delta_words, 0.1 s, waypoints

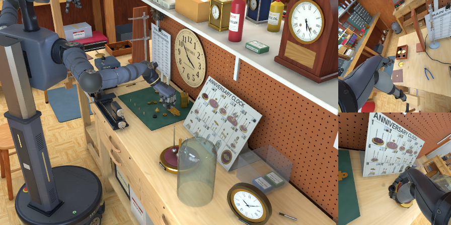R -1 924 1506, 1 100 0, 97 -1 -26, 9, tips 15 31 124, 15 65 126, 6 45 63, -10 43 56, -22 41 51. L -582 654 2196, 0 100 0, -48 0 -88, 96, tips 15 12 123, 21 -106 124, 4 -106 125, -13 -107 122, -28 -104 102. Base. Camera 1111, 0 54 84, 100 0 0

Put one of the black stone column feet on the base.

R right 13 up 14 near 75 cw 1 close 9t501513496i502486495m500499501r500500500l500500500 L right 0 B500500500
